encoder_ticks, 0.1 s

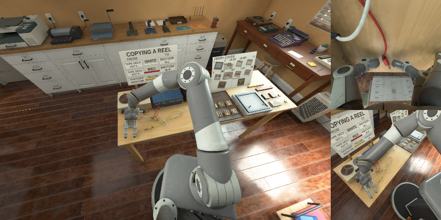R joints -15 61 47 96 -45 39 -143, 388 524 11, -19 32 -93, -91 -41 4, 29, tips 0 -28 158, 30 125 156, 0 25 160, -30 125 157. Torso joints 774. Camera 11 169 812, 56 10 -82, 17 -98 0
1872,2742,2584,3138,1536,2489,425,29,0,-28,158,30,125,156,0,25,160,-30,125,157,774

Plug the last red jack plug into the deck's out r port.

1868,2750,2577,3138,1532,2478,431,29,0,-28,158,30,126,156,0,25,160,-30,125,157,774
